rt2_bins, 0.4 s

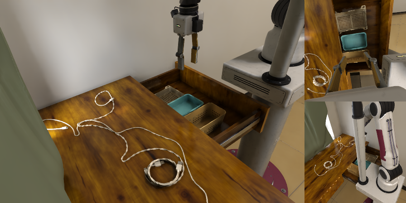R 195 353 299, -1 0 -100, 12 -99 0, 64. Camera -344 846 647, 70 -41 -59, -55 -83 -8

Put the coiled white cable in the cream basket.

0 81 188 121 126 129 135 210
